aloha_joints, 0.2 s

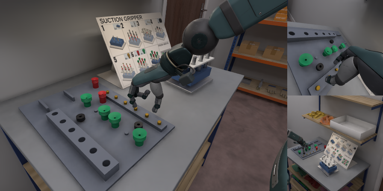R joints -25 7 125 11 -1, 490 215 76, 0 -1 -100, 90 44 0, 29, tips 15 16 125, 15 78 126, 6 43 75. Torso joints 480. Base. Camera 224 507 365, 57 -62 -54, -71 -70 5
[-0.434, 0.126, 2.180, 0.192, -0.023, 0.31, 0.015, 0.016, 0.125, 0.015, 0.078, 0.126, 0.006, 0.043, 0.075, 0.480, 0.000, 0.000, 0.000]

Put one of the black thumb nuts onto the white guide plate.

[-0.480, 0.164, 2.172, 0.164, 0.004, 0.31, 0.015, 0.016, 0.125, 0.016, 0.078, 0.126, 0.006, 0.043, 0.075, 0.480, 0.000, 0.000, 0.000]
